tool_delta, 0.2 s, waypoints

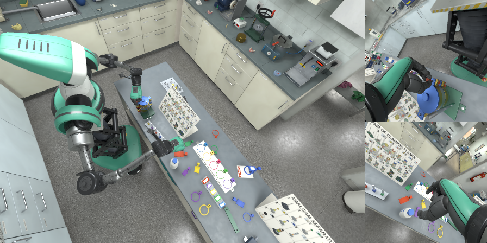R 46 893 300, 0 100 0, 80 0 60, 36, tips 15 12 124, 15 81 125, 7 44 74, -10 40 66, -22 39 59. L -233 1054 693, 5 100 2, 10 -3 99, 3, tips 15 -36 124, 24 -52 125, 6 -56 125, -10 -43 56, -22 -42 50. Base. Camera 1214, 9 88 46, 99 -10 0

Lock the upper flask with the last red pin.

R500500500500500500499t500499500i500500500m500500499r500500500l500500500 L499497501500500500497t501485495i499506498m500511495r500501500l501501500 B500500500
